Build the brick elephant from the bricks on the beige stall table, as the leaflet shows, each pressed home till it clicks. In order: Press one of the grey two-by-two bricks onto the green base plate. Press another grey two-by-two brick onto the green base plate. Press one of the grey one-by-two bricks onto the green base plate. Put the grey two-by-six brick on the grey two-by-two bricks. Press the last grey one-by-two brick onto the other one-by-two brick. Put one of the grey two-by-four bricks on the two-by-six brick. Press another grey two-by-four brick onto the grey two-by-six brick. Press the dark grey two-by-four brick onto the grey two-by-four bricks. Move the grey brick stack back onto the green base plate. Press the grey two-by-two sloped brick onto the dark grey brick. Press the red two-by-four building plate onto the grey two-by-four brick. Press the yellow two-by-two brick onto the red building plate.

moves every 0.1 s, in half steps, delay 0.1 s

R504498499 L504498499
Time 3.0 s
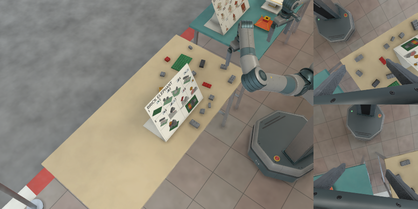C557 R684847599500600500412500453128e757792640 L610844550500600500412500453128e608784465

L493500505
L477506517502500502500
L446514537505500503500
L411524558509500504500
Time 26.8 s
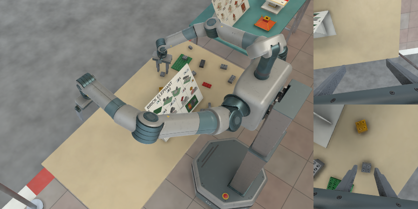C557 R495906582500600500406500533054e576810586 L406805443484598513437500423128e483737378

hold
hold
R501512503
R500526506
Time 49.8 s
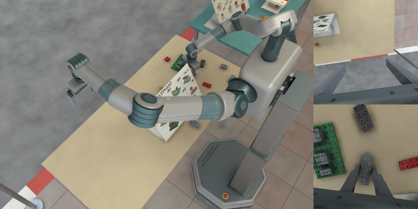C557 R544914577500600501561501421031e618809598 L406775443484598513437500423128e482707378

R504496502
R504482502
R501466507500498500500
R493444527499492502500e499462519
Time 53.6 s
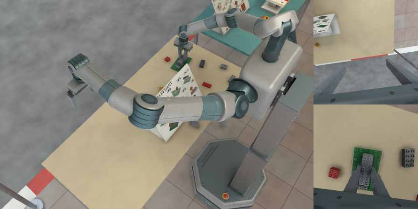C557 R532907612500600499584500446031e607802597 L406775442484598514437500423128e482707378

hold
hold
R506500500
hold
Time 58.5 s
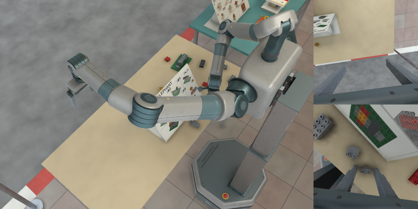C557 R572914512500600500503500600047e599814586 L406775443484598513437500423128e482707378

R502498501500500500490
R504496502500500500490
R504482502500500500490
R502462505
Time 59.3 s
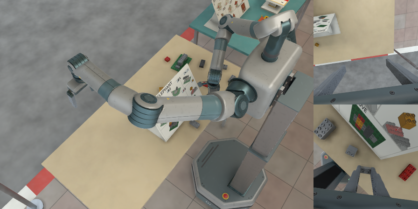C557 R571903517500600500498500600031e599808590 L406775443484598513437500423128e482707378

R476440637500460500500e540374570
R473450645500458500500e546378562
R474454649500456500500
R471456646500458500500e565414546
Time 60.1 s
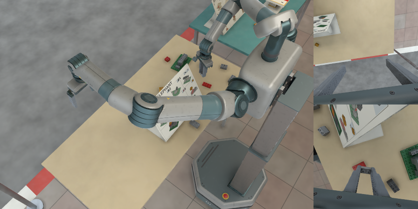C557 R562887562500600499455501589031e615774609 L406775443484598513437500423128e482707378

R411494587502462501500
R397512590502460501500
R388528595500458500500
R387536597499456502500
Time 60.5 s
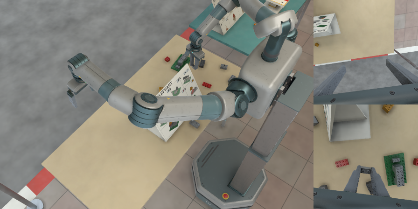C557 R547887577501600500437501577031e610770608 L406775443484598513437500423128e482707378

R391544594499458502500
R403552586501460503500e426556455
R420560569501468503500
R443564550503476503500
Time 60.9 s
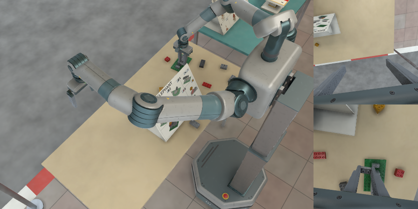C557 R529895592501600498420502561031e599777602 L406775443484598513437500423128e483707378

R467556528503486503500
R486544514
R498526504502496501500
hold
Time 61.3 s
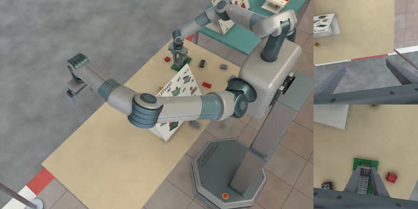C557 R522904597500600499416500554031e592785596 L406775443484598513437500423128e483707378

R504504500
R504500500
hold
hold
R504504500
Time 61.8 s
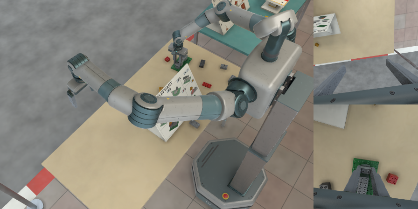C557 R522905597500600500415500553031e592787596 L406775443484598513437500423128e483707378

R506508500502502501500
R507512499
R504510500
R503506497
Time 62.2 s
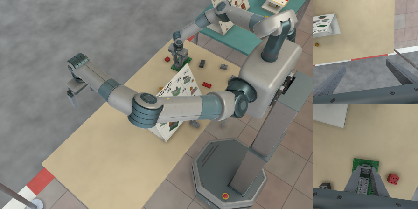C557 R523906597500600500416500554031e592787595 L406775443484598513437500423128e483707378

R503502497
R506500500
R505498504
R502498505
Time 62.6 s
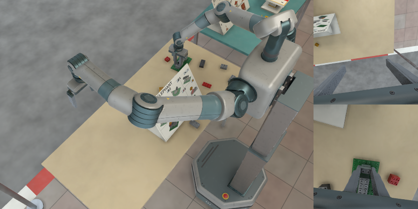C557 R523907597500600501416500554031e592788595 L406775443484598513437500423128e483707378

R497498503
R497500497
R501500492
R504500495
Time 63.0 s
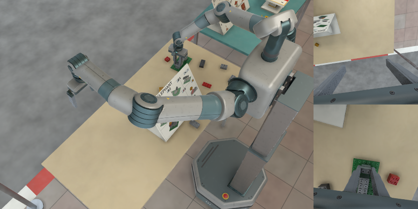C557 R523907597500600500416500554031e591788595 L406775443484598513437500423128e482707378

R507502499
R506512502
R506520502
R506520502
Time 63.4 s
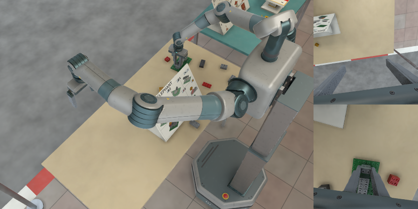C557 R523907597500600500416500554031e591788595 L406775442484598513437500423128e482707378

hold
R506508502
R506500502
R506498502
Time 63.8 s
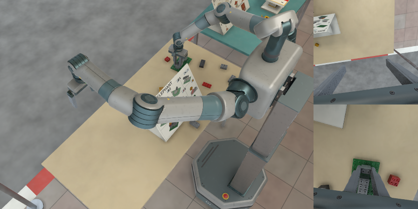C557 R523908597500600500416500554031e591789594 L406775442484598513437500423128e482707378

hold
hold
hold
hold
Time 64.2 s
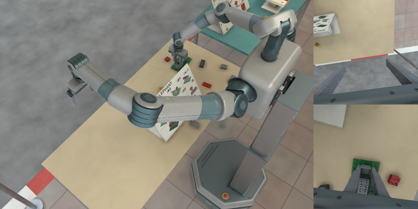C557 R523908597500600500416500554031e592789595 L406775443484598513437500423128e482707378

hold
R502498501500500500515
hold
hold
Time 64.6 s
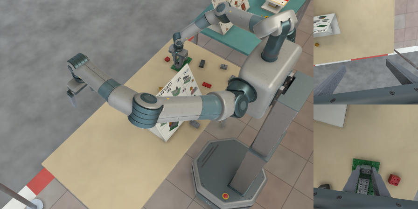C557 R523908597500600500416500554046e592789595 L406775443484598513437500423128e483707378

hold
R503494499
R503476499
R507452494500498500508
R521420480500492500500
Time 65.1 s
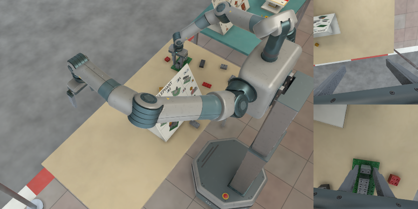C557 R523907597500600500416500554046e592788595 L406775443484598513437500423128e483707378

R541400458500484500500
R565398431500472500500e545410544
R585408407498462499500e551414540
R601422390498456499500e549428533
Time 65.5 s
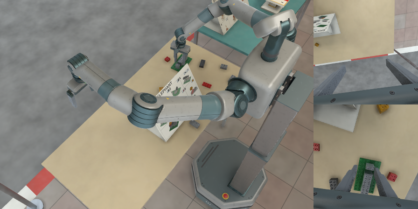C557 R527893592500600501412499547054e597776601 L406775443484598513437500423128e483707378

R608432384498454499500e545438527
R609442380498452499500 Le495500511
R611450377499452497500
R613462376499452497500e532504511
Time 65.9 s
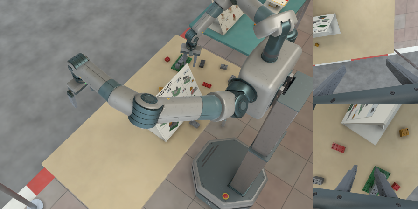C557 R544881574499600501403499524054e605764607 L406775443484598513437500423128e483707378

R614482374499452497500e527530509
R604502376498452499500
R584518379498454499500
R547528379498458499500
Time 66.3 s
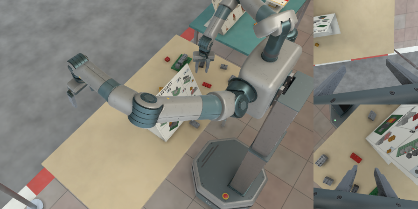C557 R561877553499600501400499496054e610766608 L406775443484598513437500423128e482707378

R507534377499460497500
R471538369498458499500e373552429
R453542360498456499500
R446546353498454499500
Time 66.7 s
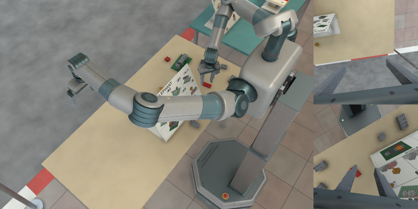C557 R565882533500600500404500473054e597775601 L406775443484598513437500423128e482707378

R442546351500454500500
R442548351500454500500e373552371
R444548352499454502500e386548365
R444550356499454502500e401546362
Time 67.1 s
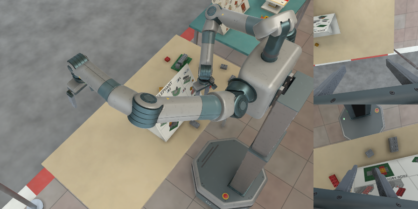C557 R555890509501600500414501448054e574785582 L406775443484598513437500423128e483707378

R448552362499458502500e418546367
R455554382499464502500
R466554408499472502500e468556409
R478548442497480501500e494558446
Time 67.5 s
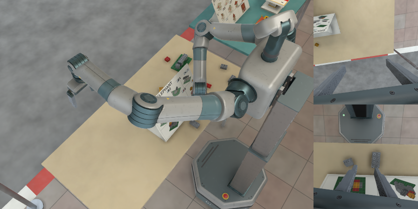C557 R546899486500600501430501429054e558792560 L406775443484598513437500423128e483706378

R489536468e509552473
R496522488e512534492
hold
R502502501
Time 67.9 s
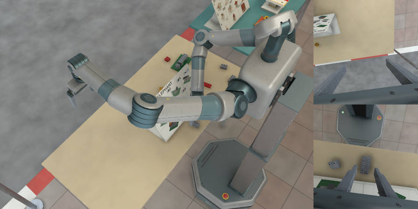C557 R543906478501600500436500423054e558801553 L406775443484598513437500423128e483706378

hold
hold
R504498500502500501500
R509498499
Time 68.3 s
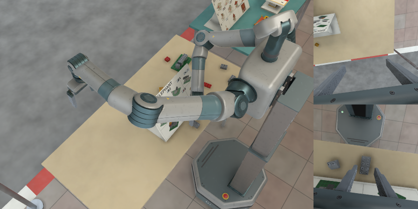C557 R543906478500600499436500423054e559802553 L406775443484598513437500423128e483706378

R514498497502502501500
R514498497
hold
hold
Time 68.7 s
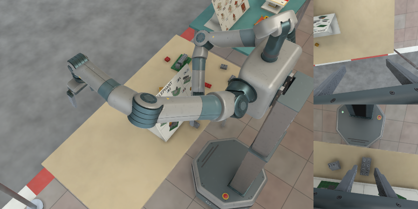C557 R544906478500600500436500424054e559802553 L406775443484598513437500423128e483706378

hold
R502514501
R502528501
R504538502
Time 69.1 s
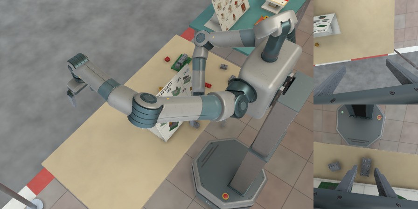C557 R545907478500600500435500424054e559802553 L406775443484598513437500423128e483706378

R502536501
R504526500
R502516501
R503508499
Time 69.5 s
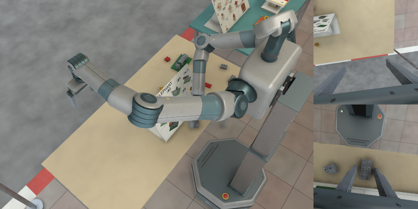C557 R545913478500600500435500424054e560806551 L406775443484598513437500423128e483706378

R503502499500500500460
R503500499500500500460
R502498501500500500460
R502498501499500502490
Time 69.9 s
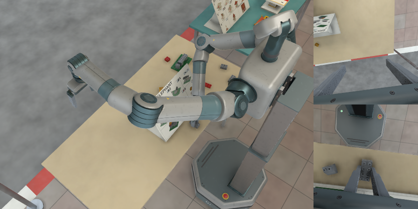C557 R545914478500600500435501424031e560807551 L406775443484598513437500423128e483706378

R502496501499500502490
R504482502500500500490
R508464507500502500500
R521446528500508500500
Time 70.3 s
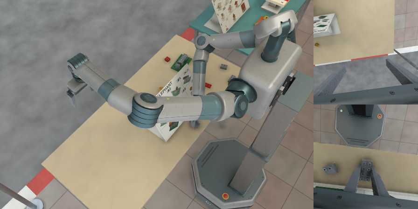C557 R545913478500600500435500424031e560807551 L406775443484598513437500423128e483706378

R538438554500516500500
R559446589500526500500
R575460613500534500500
R586474628501540498500
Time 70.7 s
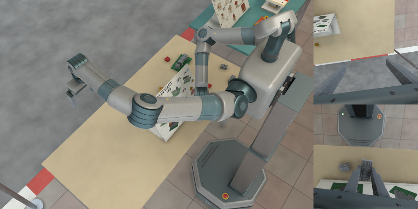C557 R551904487499600500428500430031e563801561 L406775442484598513437500423128e483706378

R589482631501540498500
R589484631501540498500e613478620
R588486633500540500500e624472615
R583488635500542500500e632466610
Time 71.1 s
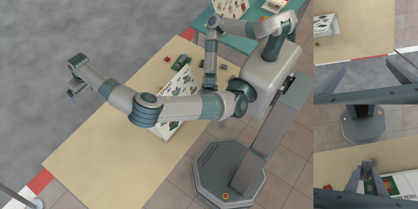C557 R565901509500600500414500448031e579799581 L406775443484598513437500423128e483706378

R573488640500544500500e644464602
R551488646500544500500e659472591
R525486651501546498500e650466576
R495488651501546498500e617458556
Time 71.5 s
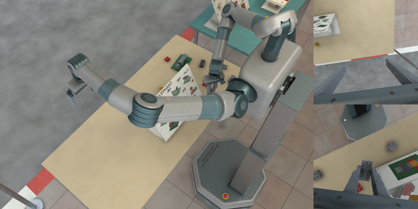C557 R575899532500600500404500471031e603793599 L406775443484598513437500423128e483707378

R465488650502544501500e577448540
R441490644502542501500
R428490639502542501500
R423490637502542501500
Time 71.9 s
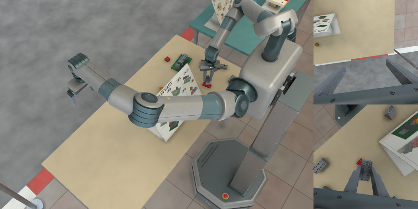C557 R570897557501600500400501496031e620786608 L406775443484598513437500423128e482707378

R420488638502540501500
R423488637501540503500e488478502
R423488637501540503500
R423488637501540503500
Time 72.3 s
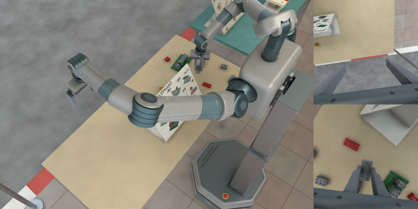C557 R557896579501600500402501520031e621781609 L406775443484598513437500423128e482707378

R421490636502540501500
R424494633502540501500
R430498625502538501500
R440508605502532501500
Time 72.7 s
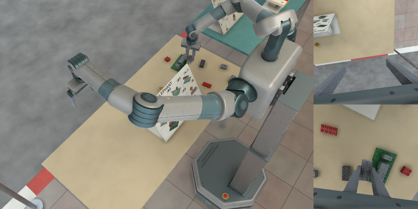C557 R543894602501600500409501542031e616781608 L406775443484598513437500423128e482706378

R453518583502524501500
R472526553502516501500
R487530527
hold
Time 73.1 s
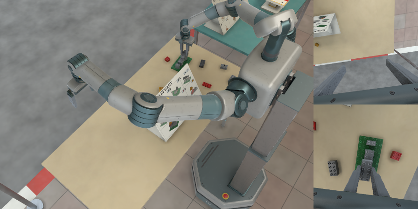C557 R535898615501600499416501554031e608785604 L406775443484598513437500423128e483706378

R502512501
hold
hold
hold
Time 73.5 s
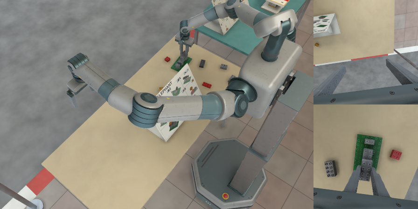C557 R535900616501600500416500554031e607787603 L406775443484598513437500423128e483706378

hold
R503502499
R503508497501500503500
R503510497
R504510500
R505506498
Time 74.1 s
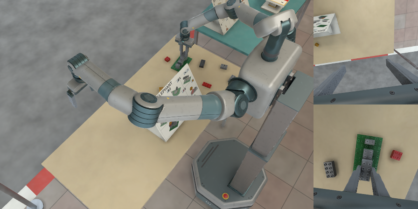C557 R535901615500600500416500554031e607788603 L406775443484598513437500423128e483706378

hold
R504500500
R505500504
R500500504
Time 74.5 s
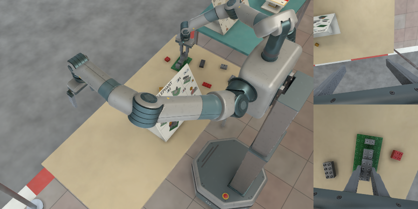C557 R535902615499600501416499554031e607789603 L406775443484598513437500423128e483706378

R497500501
R499500497
R503500493
R504502495
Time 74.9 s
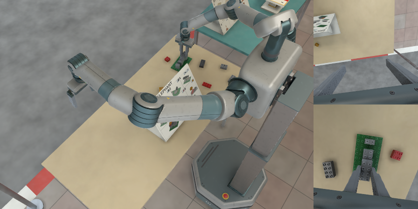C557 R535902616500600500416500554031e606789602 L406775443484598513437500423128e483706378

R504504500
R504512502
R504522502
R504524502
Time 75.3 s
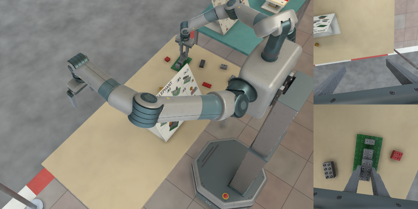C557 R535902615500600500416499554031e607789602 L406775443484598513437500423128e482706378

R504522502
R504512502
R504502502
hold
